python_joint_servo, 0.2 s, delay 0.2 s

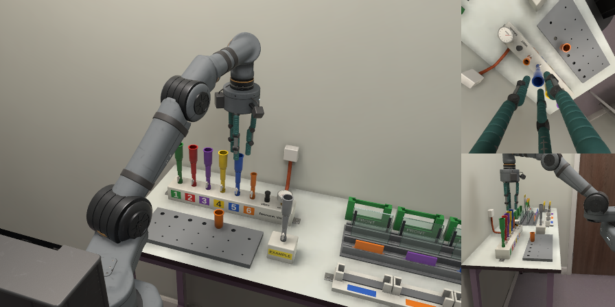R joints -14 31 43 42 -39 118 -146, 643 -86 1027, 0 0 -100, -100 0 0, 37. Torso joints 701. Base. Camera -390 -394 1641, 82 27 -50, 32 -95 2
arm.servo_j([-0.249, 0.533, 0.743, 0.733, -0.688, 2.051, -2.540])
arm.gripper.move(0.037)
torso.move(0.701)
base.move(0.000, 0.000, 0.000)

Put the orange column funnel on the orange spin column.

arm.servo_j([-0.458, 0.828, 0.538, 1.013, -0.635, 1.946, -2.357])
